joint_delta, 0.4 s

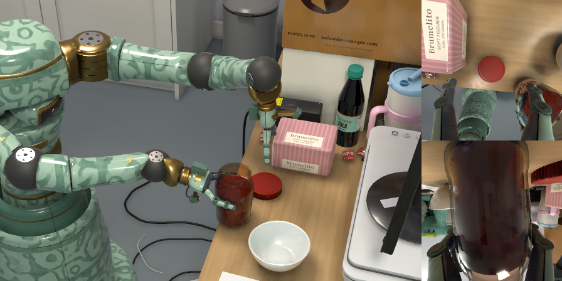R joints 92 -14 -90 59 5 -30 -12, 549 273 821, 70 68 -19, -70 72 0, 69, tips 0 -40 96, 0 40 97. L joints 98 51 -50 64 63 -116 142, 506 381 869, 9 9 -99, 74 -67 0, 83, tips 0 50 96, 0 -49 97. Torso joints 163. Camera 1425 -287 1762, -69 39 -61, 50 87 0

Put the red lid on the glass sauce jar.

R500500500500500499500485t500544489i500441472 L455483516437518514541500t500500501i500500500
